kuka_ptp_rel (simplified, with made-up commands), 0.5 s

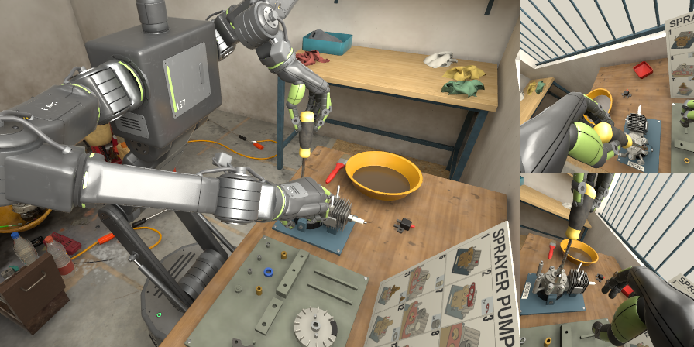R joints 115 61 -129 105 -29 27 126, 480 -175 1017, 3 35 -94, 54 78 31, 47, tips 15 16 124, 24 78 126, 6 78 126, -10 40 66, -21 39 60. L joints 128 4 -104 101 95 -93 129, 427 -31 1134, 3 -9 -100, -80 -60 3, 22, tips 17 -27 124, 21 -63 126, 4 -66 125, -13 -57 122, -28 -59 109. Torso joints 447. Base. Camera 627 -635 1476, -37 71 -60, 89 45 -2

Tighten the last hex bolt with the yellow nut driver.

R: PTP_REL {A1 0.15, A2 -0.12, A3 -0.08, A4 0.03, A5 -0.03, A6 -0.04, A7 0.17}
R: GRIP(46.9)
L: PTP_REL {A1 -4.00, A2 -6.93, A3 0.09, A4 -8.29, A5 2.50, A6 -9.33, A7 5.37}
L: GRIP(7.5)
L: SET_thumb({thumb_x -1.3, thumb_y 0.8, thumb_z 0.9})
